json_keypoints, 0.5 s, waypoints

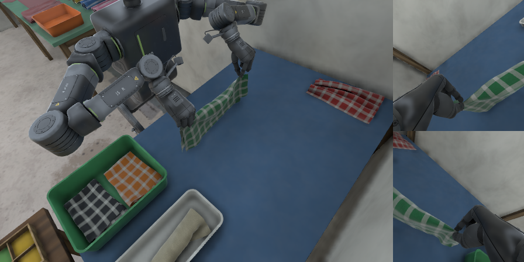R 388 -162 173, 0 0 -100, 100 0 0, 0, tips 15 39 125, 16 53 126, 6 44 65, -10 42 57, -22 41 52. L 389 152 176, 0 0 -100, -100 0 0, 0, tips 13 -37 125, 17 -51 125, 6 -45 64, -10 -42 57, -22 -41 52. Base. Camera 778 -454 740, -48 39 -79, 74 66 -12
{"right": {"points": [387.9, -161.8, 292.8, 378.3, -162.4, 172.7, 398.3, -162.3, 172.8], "thumb": [14.6, 38.8, 124.7], "index": [16.5, 52.9, 125.9], "middle": [6.4, 44.3, 64.6], "ring": [-9.7, 42.0, 57.4], "little": [-21.7, 41.2, 51.9]}, "left": {"points": [389.8, 151.8, 296.0, 379.4, 151.6, 176.0, 399.4, 151.5, 175.9], "thumb": [12.6, -37.4, 124.5], "index": [16.7, -50.8, 125.4], "middle": [6.4, -44.8, 64.3], "ring": [-9.9, -41.8, 57.4], "little": [-21.5, -41.0, 52.3]}, "base": [0.0, 0.0, 0.000]}

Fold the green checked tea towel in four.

{"right": {"points": [387.6, -162.0, 294.3, 378.0, -162.7, 174.3, 398.0, -162.6, 174.4], "thumb": [15.9, 47.9, 122.1], "index": [18.4, 41.1, 121.6], "middle": [6.4, 44.3, 64.5], "ring": [-9.8, 41.4, 57.9], "little": [-21.5, 41.2, 51.8]}, "left": {"points": [389.6, 151.5, 296.4, 379.1, 151.2, 176.4, 399.1, 151.1, 176.4], "thumb": [15.2, -45.8, 122.2], "index": [17.7, -43.0, 123.0], "middle": [6.4, -44.4, 64.4], "ring": [-10.0, -41.9, 57.5], "little": [-20.6, -40.1, 53.0]}, "base": [0.0, -0.1, 0.000]}
